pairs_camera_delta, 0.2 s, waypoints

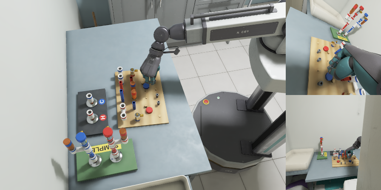R 46 -69 1113, 2 55 84, -49 74 -47, 6, tips 15 37 122, 24 58 122, 6 57 123, -8 28 67, -17 30 59. Base. Camera 1803, -2 -55 -84

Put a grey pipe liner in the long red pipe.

position x=-38 y=-16 z=-30 rotation rx=-0.2 ry=-0.4 rz=-0.8 grip=-6 thumb thumb_x=+0 thumb_y=+7 thumb_z=-2 index index_x=+0 index_y=-2 index_z=+0 middle middle_x=+0 middle_y=-3 middle_z=-1 ring ring_x=+0 ring_y=+0 ring_z=-2 little little_x=+0 little_y=+1 little_z=+0 | base forward=+0 left=+1 turn_left=+0.0
